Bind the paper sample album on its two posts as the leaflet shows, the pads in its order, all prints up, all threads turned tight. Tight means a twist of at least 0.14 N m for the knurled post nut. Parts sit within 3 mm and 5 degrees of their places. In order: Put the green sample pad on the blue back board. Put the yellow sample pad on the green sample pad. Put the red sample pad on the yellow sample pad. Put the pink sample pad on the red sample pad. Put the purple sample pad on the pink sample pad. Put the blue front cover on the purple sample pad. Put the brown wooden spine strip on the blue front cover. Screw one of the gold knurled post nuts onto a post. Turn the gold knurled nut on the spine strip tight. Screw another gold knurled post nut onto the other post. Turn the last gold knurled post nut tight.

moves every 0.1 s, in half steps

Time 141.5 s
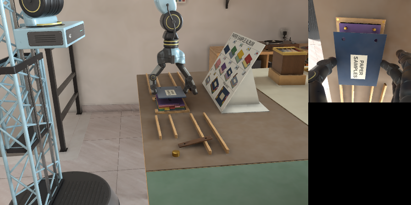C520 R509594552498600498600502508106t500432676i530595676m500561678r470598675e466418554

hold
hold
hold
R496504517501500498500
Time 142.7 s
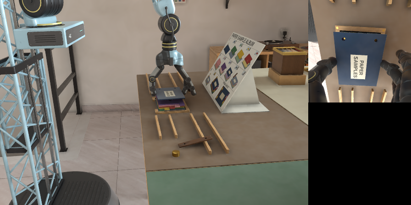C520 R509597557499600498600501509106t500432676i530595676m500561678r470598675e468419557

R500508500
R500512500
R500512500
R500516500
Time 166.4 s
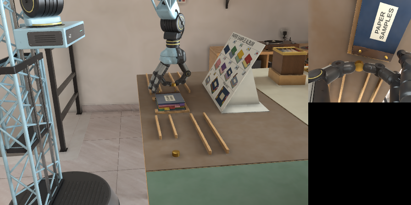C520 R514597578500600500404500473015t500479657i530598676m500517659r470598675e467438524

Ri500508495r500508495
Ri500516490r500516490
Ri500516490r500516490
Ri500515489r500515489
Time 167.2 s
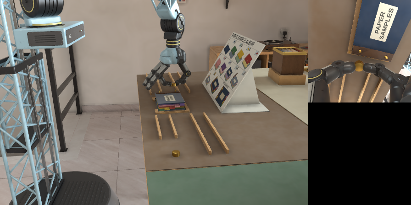C520 R514597579500600500404500474015t500479657i530625657m500517659r470625657e467438524

hold
hold
R504504483e496508484
R509508467e492512473
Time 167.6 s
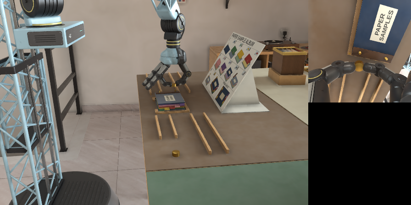C520 R514598576500600500404500474015t500479657i530627655m500517659r470627655e466438523

R508514463
R505516476
R504516491
R501514498
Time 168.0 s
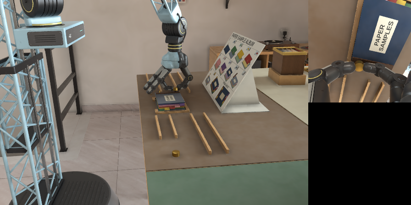C520 R515601572500600500404500473015t500479657i530627655m500517659r470627655e466441519

R500508500
hold
hold
R500502500500536498500
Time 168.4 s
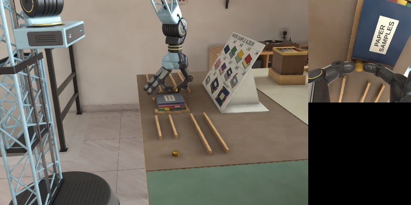C520 R515601572499600500403499475015t500479657i530627655m500517659r470627655e467442520

R500502502500572498500
R500502502500590498500e508480535
R500502502500592500500
R502502500500594500500
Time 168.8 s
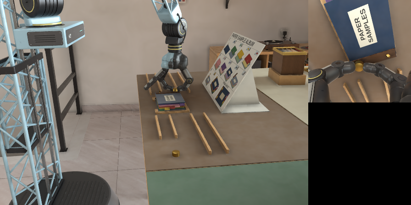C520 R515602572500600500407499537015t500479657i530627655m500517659r470627655e468438526

R502502500500596500500
R502502500498598499500
R501502498498600499500
R501502498498602500500
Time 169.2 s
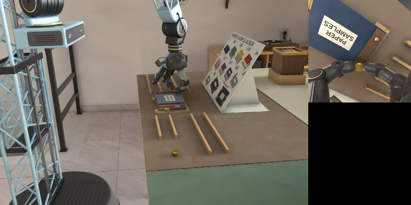C520 R516602573500600500453500588015t500479657i530627655m500517659r470627655e470432536

R501502498500604500500
R501502498500608500500
R501502498498610500500
R501502498498614500500e509484562
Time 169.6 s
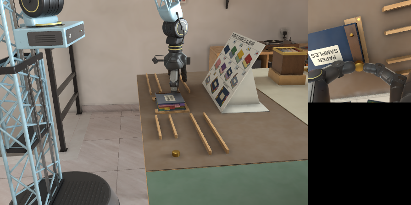C520 R516602572500600501528499596015t500479657i530627655m500517659r470627655e472428547

R501502496498618500500
R501502496498622500500
R499502496498622500500
R499502496498622500500
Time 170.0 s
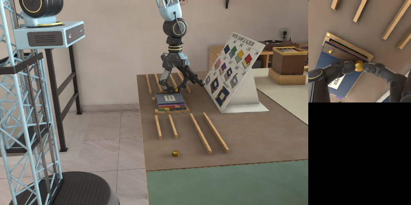C520 R516602572501600501591499541015t500479657i530627655m500517659r470627655e473426559

R499502496498620500500
R500502498498588500500
R498502499499540502500
R498502499500508502500
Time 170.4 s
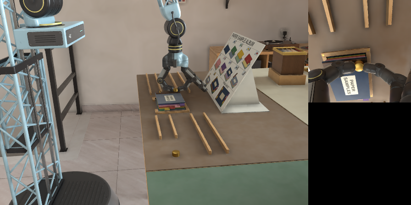C520 R516602572500600500600500492015t500479657i530627655m500517659r470627655e474425568

hold
R500502498500500500500
R498502499498534500500
R498502499500582502500
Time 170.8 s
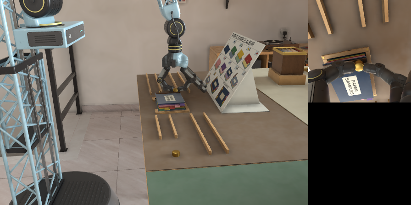C520 R516602572501600500597499476015t500479657i530627655m500517659r470627655e474424570

R498502500500612502500
R498502500500620502500
R498502500500622500500
R499502502500622500500e505504546
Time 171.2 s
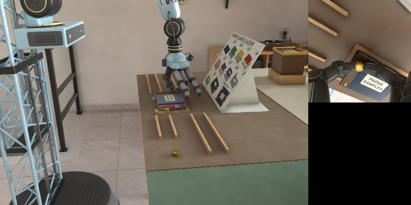C520 R516602572501600500545500411015t500479657i530627655m500517659r470627655e475424579

R499502502500622500500
R499502502500622500500
R499502504500622500500
R499502504500622500500
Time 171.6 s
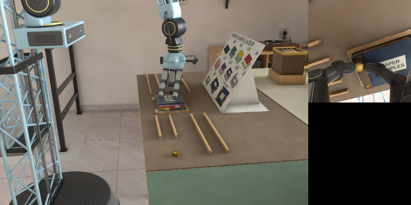C520 R515602572500600500460500408015t500479657i530627655m500517659r470627655e476425590

R501502504500620500500
R501502504500620500500e502516559
R501502504500618500500
R503502503500614500500
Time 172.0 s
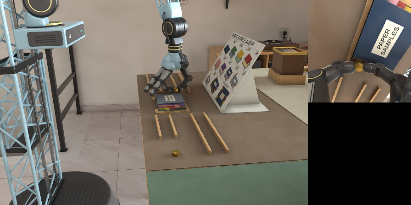C520 R515602572500600500405500470015t500479657i530627655m500517659r470627655e476428603

R503502503500608498500
R503500503500604498500
R503500503500592498500
R503502503500556500500
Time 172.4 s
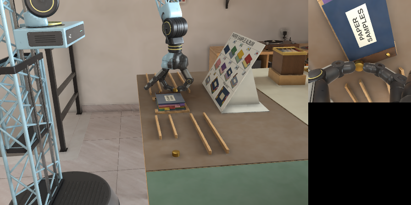C520 R515602573500600500408500538015t500479657i530627655m500517659r470627655e476433615

R503502503500520500500
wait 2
Rt500511494m500481489
Rt500503499m500494498
Rt500499500m500499500
Rm500499500
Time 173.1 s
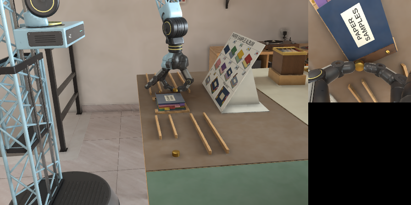C520 R516602573500600500409500542018t500478657i530627655m500519660r470627655e476433616

Rt500499500m500499500
Rt500499500m500500499
Rt500496500m500502500
Rt500492500m500508500r500499501
R500500500500500500500i500499501m500509500
Rt500497500m500506500
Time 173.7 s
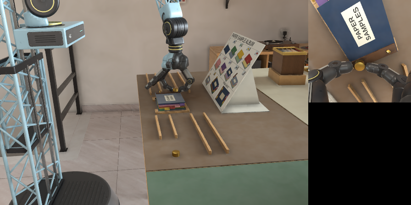C520 R516602573500600500409500541031t500472657i530626655m500525660r470626656e476434617

Rm500502500r500499501
Ri500499501m500499500
hold
Rt500500501
R500500498500490500500
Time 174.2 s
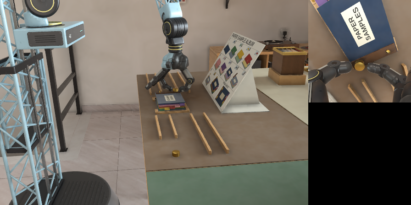C520 R516602573500600500409500541032t500471658i530625657m500526660r470625657e476434617

R500498498500456500500
R500496498500422500500
R500494498500400500500
R500494498500394500500
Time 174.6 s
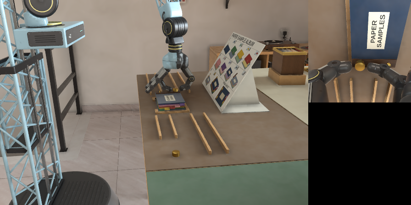C520 R516601573500600500401500486032t500471658i530625657m500526660r470625657e476430609

R500496498500390502500
R501496498502386501500
R501498498502382500500
R500498498502380500500
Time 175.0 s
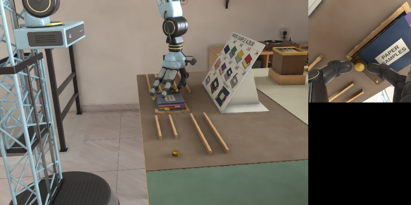C520 R516601572500600500444500417032t500471658i530625657m500526660r470625657e476426597

R500498500500380500500
R502498501500382500500
R502500500500382502500
R501500498502382501500
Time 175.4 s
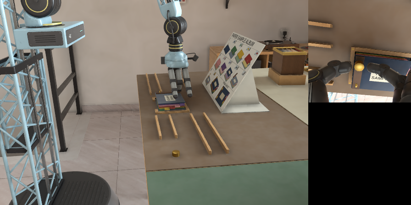C520 R516601572500600499527499404032t500471658i530625657m500526660r470625657e475424586

R500500500502380500500
R500498500502382500500
R500498502500382500500e497498443
R500500502500382500500
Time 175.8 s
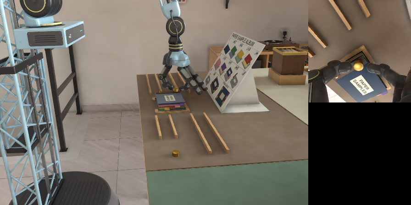C520 R517600572500600499591499458032t500471658i530625657m500526660r470625657e474424575

R500500500500382502500
R498500500500382502500
R500500500502382500500
R500500500502382500500
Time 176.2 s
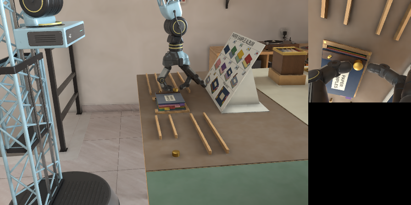C520 R517600572500600500591500541032t500471658i530625657m500526660r470625657e473424564

R500500498500382500500
R498500500500380502500
R498500500500382502500
R498500499502386500500
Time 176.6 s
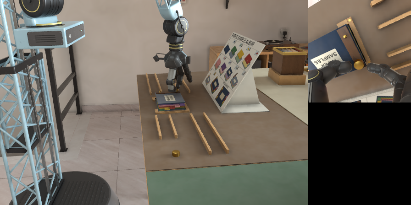C520 R516600572500600500529500596032t500471658i530625657m500526660r470625657e472427551

R498500499502388500500
R498500500500392500500
R500500498500396500500
R500500500500400500500
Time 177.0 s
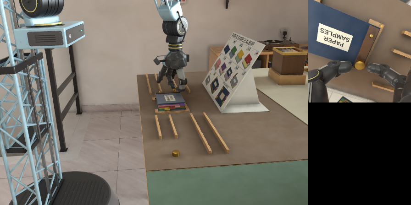C520 R516600572500600500453500588032t500471658i530625657m500526660r470625657e470430539

R500500500502400500500
R498502500502402500500e490530441
R498504499500404500500
R498504499500406500500
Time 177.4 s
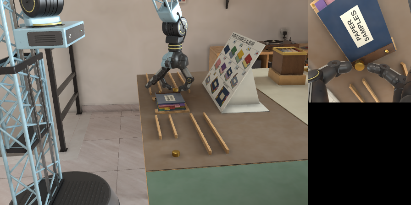C520 R516601572500600500407500537032t500471658i530625657m500526660r470625657e468436528

R502504500500406500500
R500504500500408500500
R500502500500432500500e494524466
R500502500502468500500
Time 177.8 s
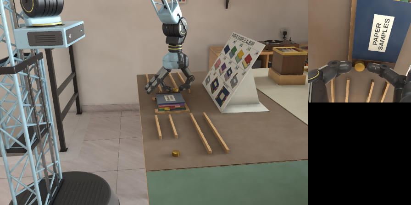C520 R516601572500600500402500482032t500471658i530625657m500526660r470625657e467441521

hold
R500500500
hold
hold
R498498500t500502500m500498500
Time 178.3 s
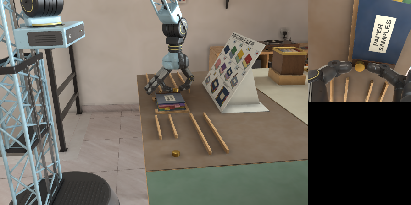C520 R516601572500600500402500482032t500471658i530625657m500526660r470625657e466442519

R497496503t500505500m500495500
hold
Rt500504500m500495500
Rt500503500m500495500
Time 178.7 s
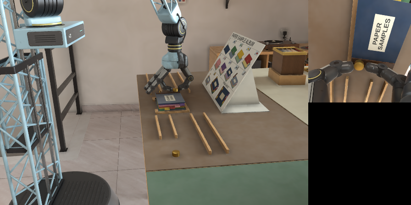C520 R515601572500600500402500482023t500475658i530625657m500522660r470625657e466441519

Rt500503500m500495500
Rt500503499m500495500
Rt500502498m500496498r500499501
Rt500508495i500496503m500486492r500496503
Rt500514492i500493506m500477485r500493506
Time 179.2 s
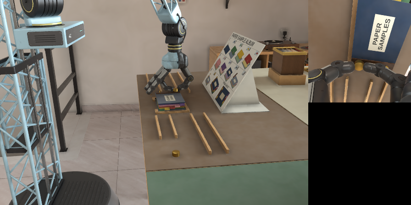C520 R515601572500600500402500482016t500478657i530622659m500517659r470622659e466441519

Rt500515491i500502498m500475484r500503497
hold
hold
hold
hold
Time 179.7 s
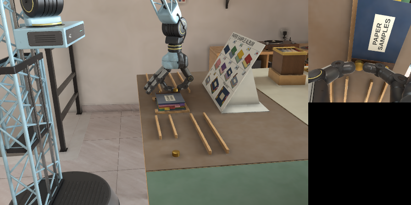C520 R515601572500600500402500482015t500479656i530626656m500517659r470626655e466441519

Ri500501499
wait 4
R500500500498536500500
R500500502498572500500
R500500502500592500500
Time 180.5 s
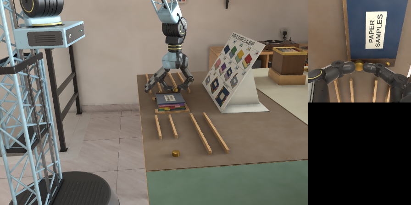C520 R516601572500600500400500506015t500479656i530626655m500517659r470626655e467439523

R502500501500592500500
R502500500500592500500
R502500500500594500500
R502500500500598500500e509480545
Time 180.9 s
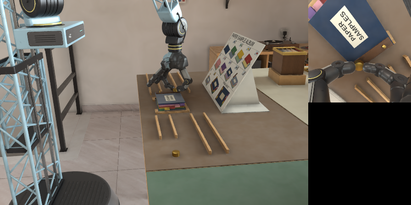C520 R516601573500600500426500567015t500479656i530626655m500517659r470626655e469434532

R502500500500600500500
R502500500498602500500
R504500499498604500500
R504500499500608500500
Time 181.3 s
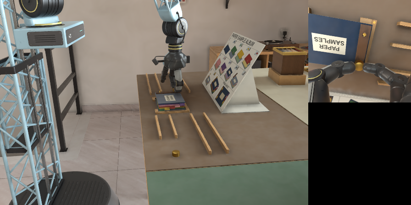C520 R516601573500600500490500599015t500479656i530626655m500517659r470626655e471429543

R504500499500612500500
R503500497498616500500
R503500497498618500500
R501500498500620500500
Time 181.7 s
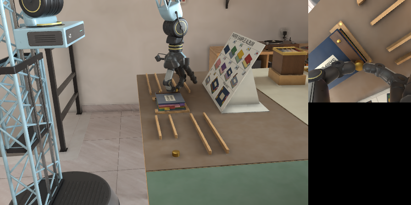C520 R516601572500600500566500575015t500479656i530626655m500517659r470626655e473426556

R501500498500620500500
R501500498498620500500e504494552
R501500498498620500500
R500500498498620500500
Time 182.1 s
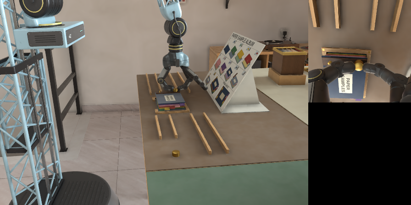C520 R516601572500600500600500498015t500478656i530626655m500516659r470626655e474425566

R500500498500620500500
R500500498500618500500
R498500499500618500500
R498500500498620500500
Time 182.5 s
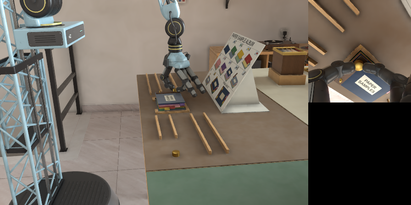C520 R516601572500600501564500423015t500478656i530626655m500516659r470626655e475424576

R498500500498620500500
R498500500498620500500
R498500500500620500500
R499500502500618500500
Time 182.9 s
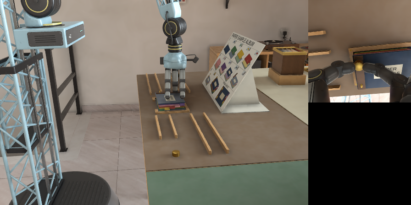C520 R516601572500600500483500402015t500479656i530626655m500516659r470626655e475425588

R499500502500618500500
R499500502498618500500e502512561
R499500502498618500500
R500500502500616500500
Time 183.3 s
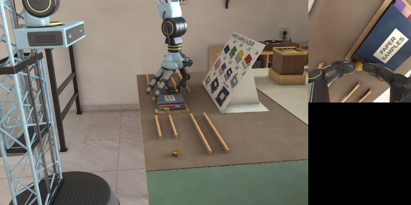C520 R515602572500600500414500448015t500479656i530626655m500516659r470626655e476427599

R500500502500612500500
R500500502500606500500
R500500502500604500500
R502500501500582500500
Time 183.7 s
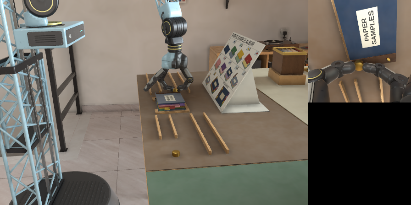C520 R515602573500600500403500524015t500479656i530626655m500516659r470626655e476431612

R502500500498542500500
hold
R500500500500498500500
hold
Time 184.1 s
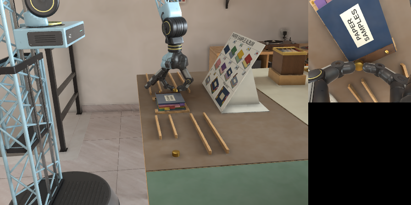C520 R515602573500600500409500542015t500479656i530626655m500516659r470626655e476433616

hold
Rt500507496m500487493
Rt500501500m500499500
Rt500499500m500500501
Rm500501500
R500500500t500499499
Rt500499499m500500499
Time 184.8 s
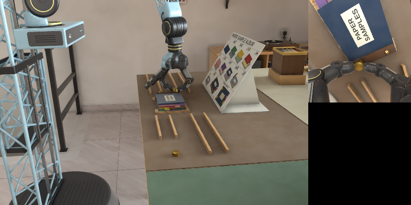C520 R515602573500600500409500542019t500477656i530626655m500519660r470626655e476432616

Rt500495500m500504499
Rt500492501i500499501m500509500r500499501
Rt500494501m500509500
Rt500498501m500505501
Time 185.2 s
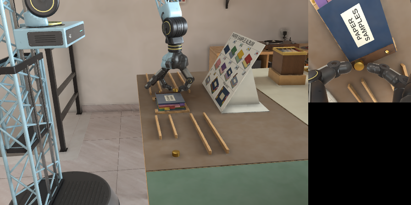C520 R516602573500600500409500541033t500470657i530626656m500527659r470626656e476433616

Ri500499501m500501501r500499501
Rt500501501
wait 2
R500498500500478500500
R500498498500438500500
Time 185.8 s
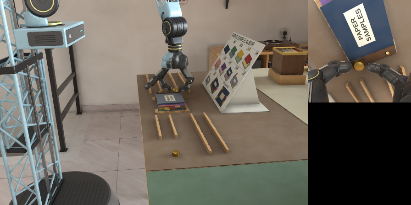C520 R516601573500600500405500531033t500471658i530625657m500527660r470625657e476432615

R500496498500406500500
R501496496500394500500
R501496498500392502500
R502496500500388502500
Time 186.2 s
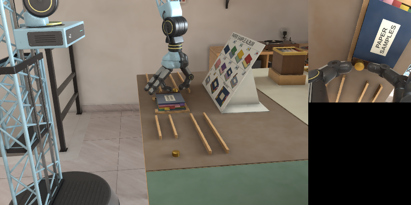C520 R516601572500600500410500457033t500471658i530625657m500527660r470625657e476428604

R500496500500382500500
R500498498502380500500
R501498498502382500500
R502500500500382502500
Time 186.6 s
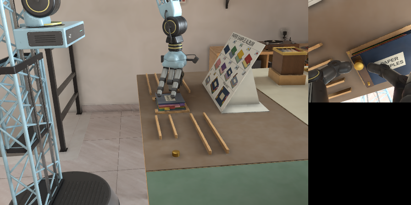C520 R516600572500600500473500404033t500471658i530625657m500527660r470625657e475425592

R500500502500382502500
R500500502502380500500
R502500500502382500500
R502500500502382500500
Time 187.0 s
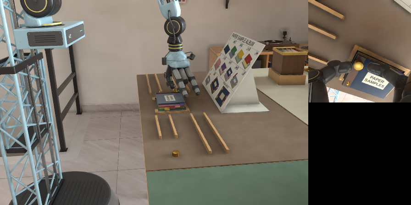C520 R516600572500600500556500417033t500471658i530625657m500527660r470625657e475424581

R500500502500382502500
R500500500500382502500
R500500500500382500500e496502441
R500500500502382500500
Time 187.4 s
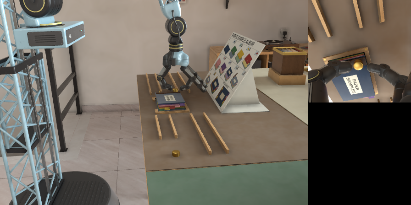C520 R517600572500600499599500488033t500471658i530625657m500527660r470625657e474424571

R498498500502380500500
R498500500500380502500
R498500500500382502500
R500500500500382500500
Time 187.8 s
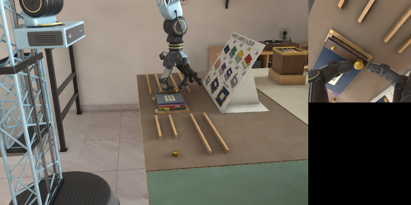C520 R516600572500600500573500568033t500471658i530625657m500527660r470625657e473425559

R500500498502382500500
R498500500502384500500
R500500500500388500500
R498500500500390500500
